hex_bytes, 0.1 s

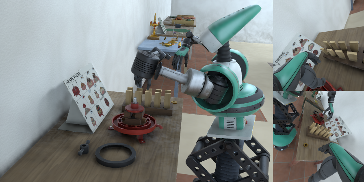R 332 487 2016, 0 100 1, -64 1 -77, 95, tips 15 -9 124, 21 100 126, 4 102 125, -13 103 121, -28 102 104. L 59 495 1573, 0 100 -1, 69 0 -72, 52, tips 15 -13 125, 24 -81 126, 7 -81 126, -10 -40 66, -21 -40 59. Base. Camera 697, 1 32 95, 100 -4 0

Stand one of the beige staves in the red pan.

8008008008008008000318008008008008008008008008008008008008008008008AB77283480580998C745800800800800800800800800800800800800800800800800800800
